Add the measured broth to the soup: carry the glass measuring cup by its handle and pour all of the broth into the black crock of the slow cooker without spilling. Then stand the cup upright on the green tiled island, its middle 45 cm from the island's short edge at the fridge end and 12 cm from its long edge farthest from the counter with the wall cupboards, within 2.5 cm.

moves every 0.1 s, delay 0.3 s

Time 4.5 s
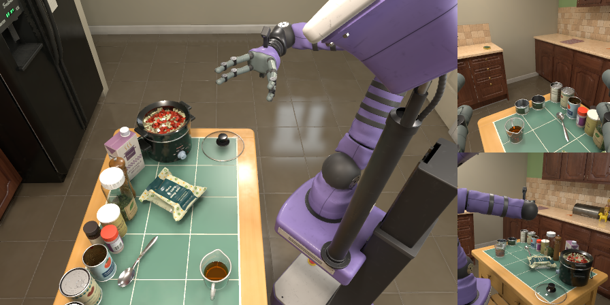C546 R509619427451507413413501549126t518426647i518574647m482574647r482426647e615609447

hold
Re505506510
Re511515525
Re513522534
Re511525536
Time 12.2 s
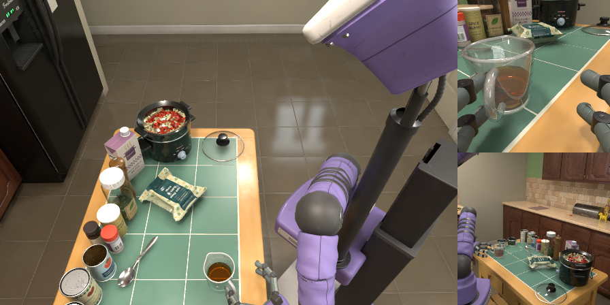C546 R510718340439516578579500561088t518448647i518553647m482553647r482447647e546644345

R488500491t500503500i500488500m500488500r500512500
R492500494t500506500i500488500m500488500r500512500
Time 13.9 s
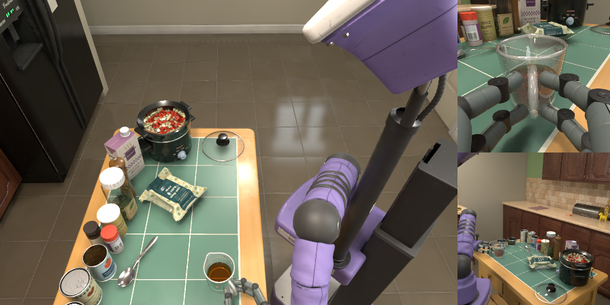C546 R502718334439516578579500561013t518484646i518513647m482513647r482487646e545648343

Rt500504500m500501499
Rt500505498i500489496m500489496r500511496
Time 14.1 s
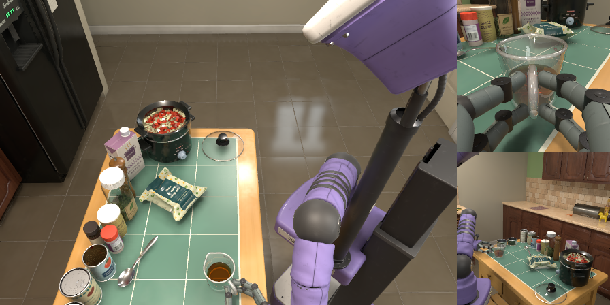C546 R502718334439516578579500561008t518486646i518511647m482511647r482488647e545648343

Rt500516491i500472485m500472486r500527486
Rt500520488i500467479m500466480r500532481
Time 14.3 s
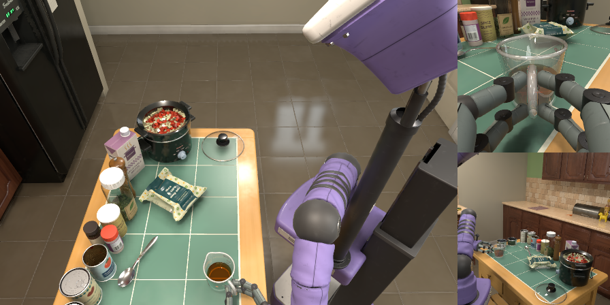C546 R502718334439516578579500561006t518487647i518510647m482511647r482487647e545648343

Rt500520489i500469481m500469482
Ri500471482
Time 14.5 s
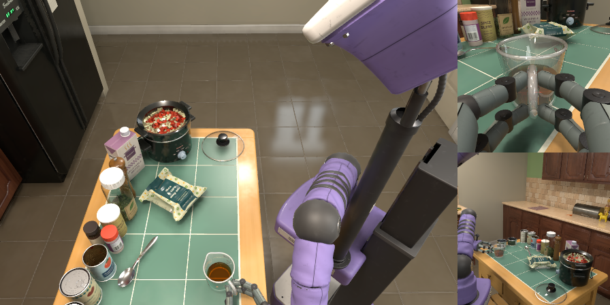C546 R502718334439516578579500561004t518489647i518509647m482510646r482489647e545648343

Rr500531482
hold
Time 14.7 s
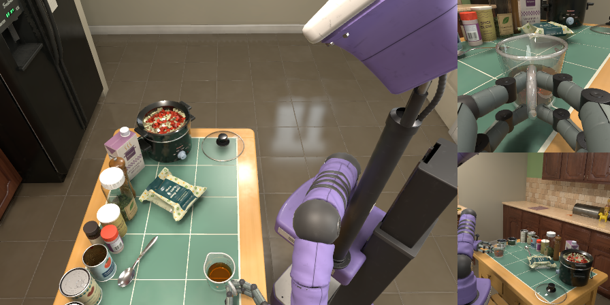C546 R502718334439516578579500561001t518490646i518507646m482508646r482489646e545648343

hold
hold
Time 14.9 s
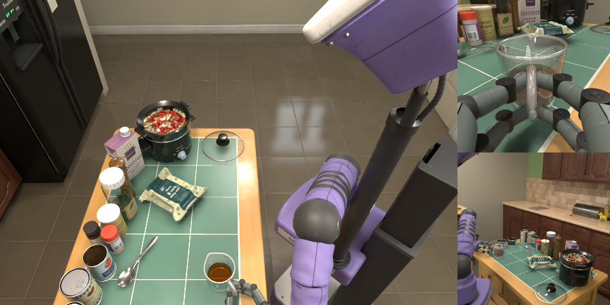C546 R502718334440516578579500561001t518490646i518507646m482508646r482489646e545648343

hold
hold
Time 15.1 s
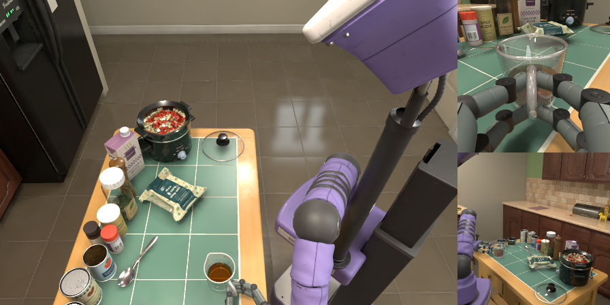C546 R502718334440516578579500561001t518490646i518507646m482508646r482489646e545648343

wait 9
R500498500
R500496500
R500494500
R500491500t501521488i500469481m500468481r500533481
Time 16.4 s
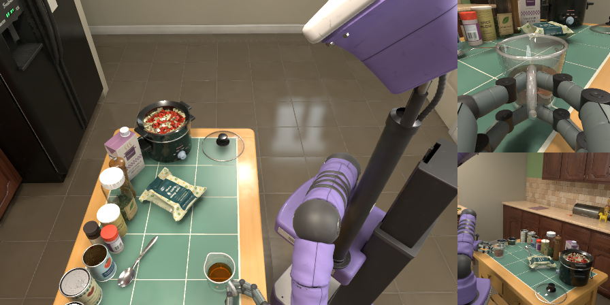C546 R502718334440516578579500561001t518490646i518507646m482508646r482489646e545648343

R500489500t501524486i500466477m500465477r500536477
R500485501t501526483i500462473m500462473r500539473
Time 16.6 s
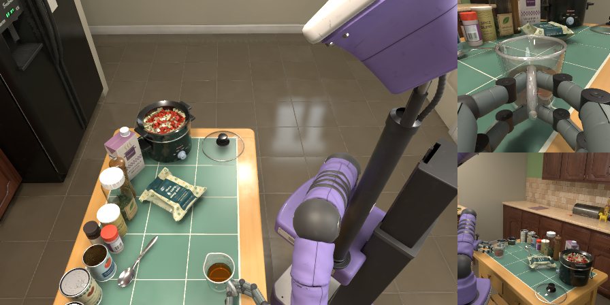C546 R502717334440516578579500561001t518490646i518507646m482508646r482489646e545648343

R499477503501500501500t501527482i500461471m500460471r500541471
R498469506t501527483
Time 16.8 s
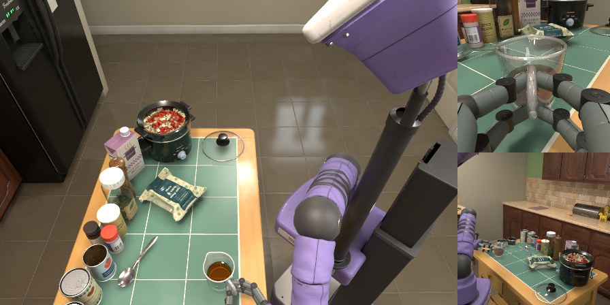C546 R502715334440516578579500561001t518490646i518507646m482508646r482490646e546647344

R494464515r499540472e510471516
R490462525501501501500e514466521
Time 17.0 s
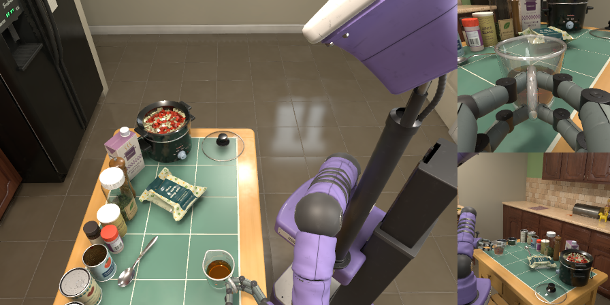C546 R502712334439516578579500561001t518490645i518507646m482508646r482490645e546645345

R486469535501502501500e514468522
R482478542501503501500e507473524
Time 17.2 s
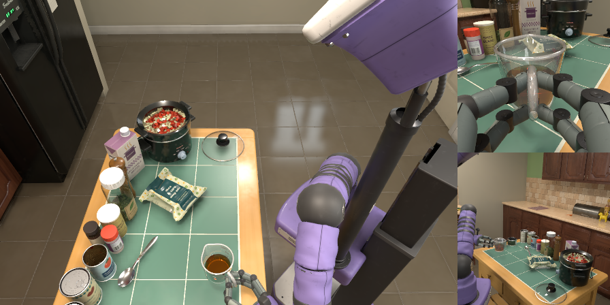C546 R501705336439516578579500561000t518491645i518507646m482508646r482490645e547640348

R481483545e500477526
R481485546500502500500e498479528
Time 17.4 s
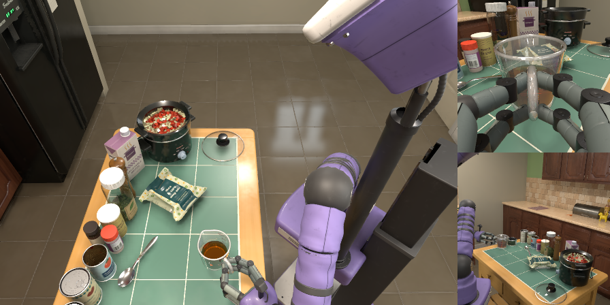C546 R499697343440516578579500561000t518491645i518507646m482508646r482490645e550633352

R481485546500503500500
R480486546501503501500
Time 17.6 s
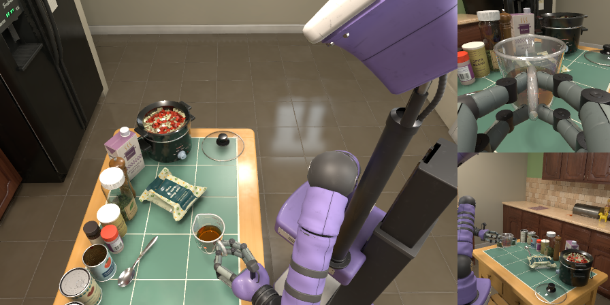C546 R494692353442515580581500559000t518491645i518507646m482508646r482490645e552626357

R480486545501502501500
R481485546501502501500
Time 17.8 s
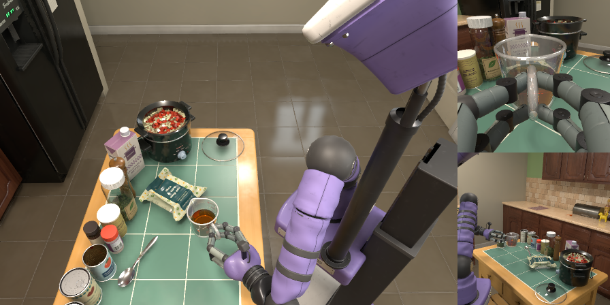C546 R491690360442516580581500558000t518491645i518507646m482508646r482490645e551621364

R481485546500503501500
R481485545500503500500
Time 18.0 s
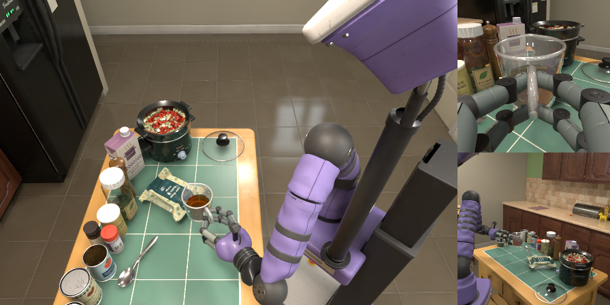C546 R485687373445515582583500556000t518491645i518507646m482508646r482490645e550618370

R481485545501502500500
R481485546501502501500
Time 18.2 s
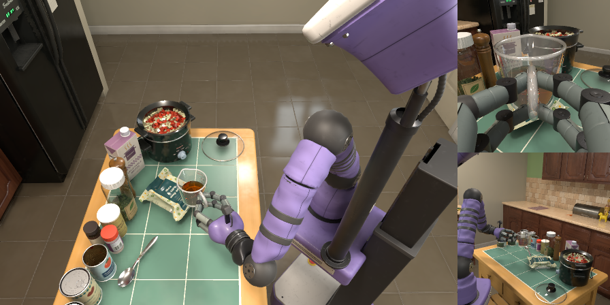C546 R481683384446515583584500555000t518491645i518507646m482508646r482490645e550614376

R480485546500502501500
R480485546500503500500
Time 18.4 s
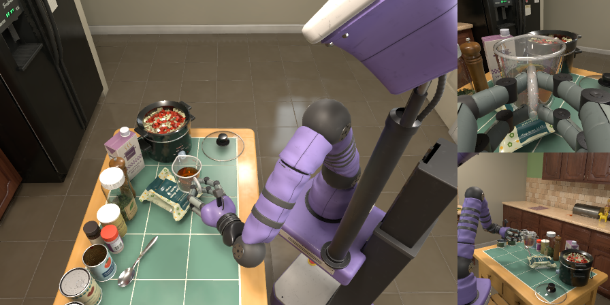C546 R477680394448516584585500553000t518491645i518507646m482508646r482490645e551612381

R480486545498505500500
R479487544494507500500
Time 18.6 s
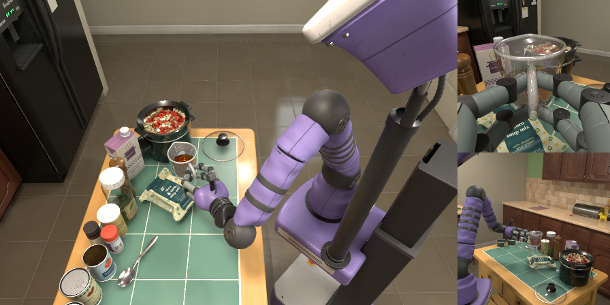C546 R472677404449515585586500551000t518491645i518507646m482508646r482490645e551610386

R478487545491509499500
R477487545489510499500
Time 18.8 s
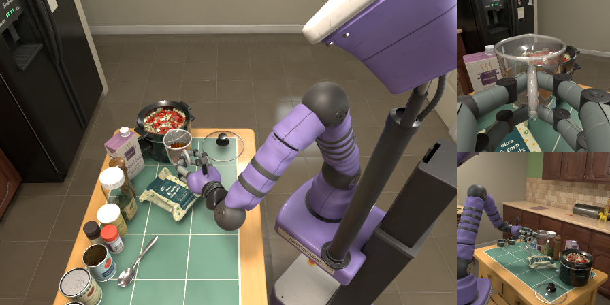C546 R468674415452517586587500549000t518491645i518507646m482508646r482490645e551608391

R478487541489510499500
R481489535490509499500
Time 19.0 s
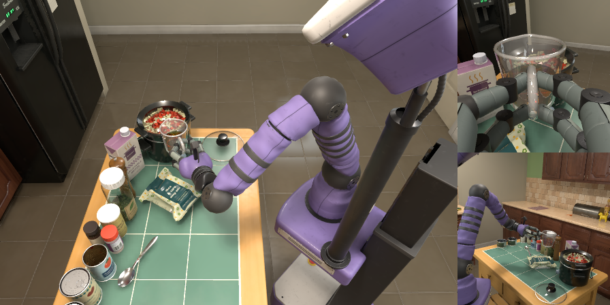C546 R463672425458522588590503543000t518491645i518507646m482508646r482490645e550607395

R486492527493507499500
R491494518495505499500
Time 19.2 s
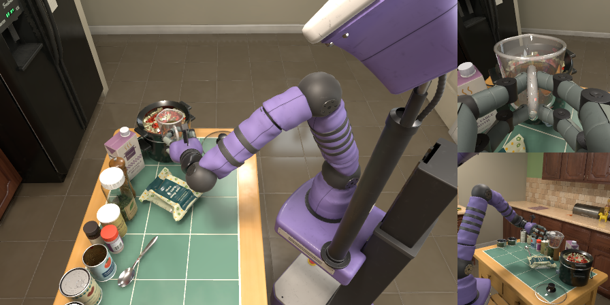C546 R458669435465531589594505535000t518491645i518507646m482508646r482490645e549607399

R496496508
R499498502
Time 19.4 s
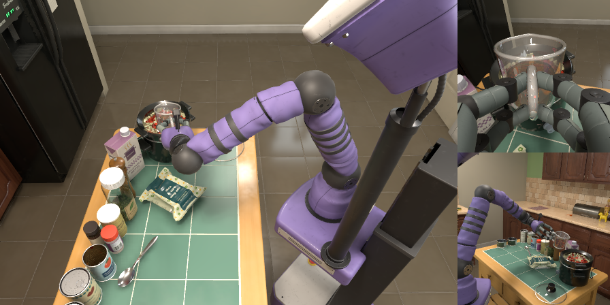C546 R454668442472538588596506528000t518491645i518507646m482508646r482490645e546608402

hold
Ri499461471m499460472r499540472
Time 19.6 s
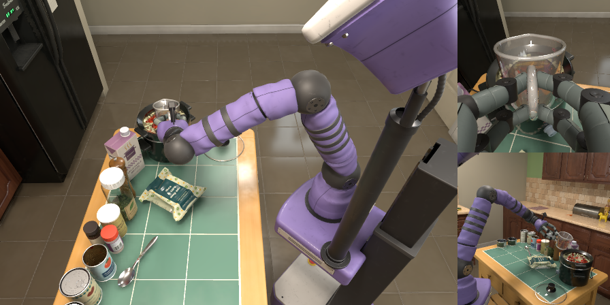C546 R453667445475541588597506525000t518491645i518507646m482508646r482490645e544609403

R500498499500500500500
R498496499497502500500
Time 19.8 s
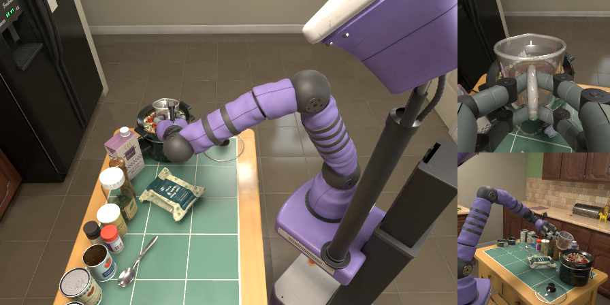C546 R452667446475541588597506525000t518491645i518507646m482508646r482490645e544609404

R496494500493504501500
R493492501490507501500
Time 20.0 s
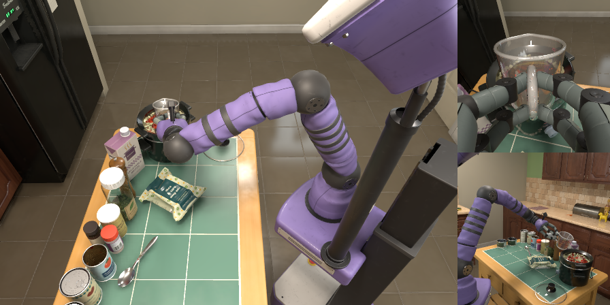C546 R452667445475541588597506525000t518491645i518507646m482508646r482490645e544609404

R491490501487508501500
R490490500485508501500
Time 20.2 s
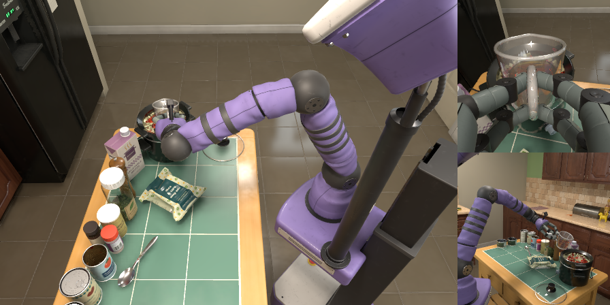C546 R452666445477545586597507523000t518491645i518507646m482508646r482490645e544609404

R492490502485508501500e488506504
R492491503486508502500
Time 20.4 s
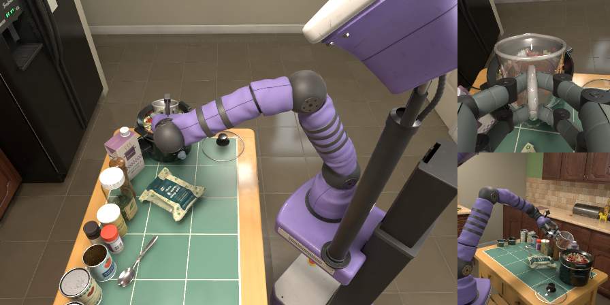C546 R450665445481552583598509516000t518491645i518507646m482508646r482490645e542610405

R492492503487507503500
R493493505488507503500
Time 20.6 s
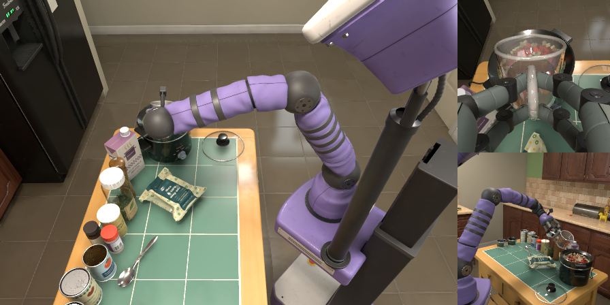C546 R448663445486562577599511509000t518491645i518507646m482508646r482490645e539611406

R494494506489507503500
R495495506490506503500
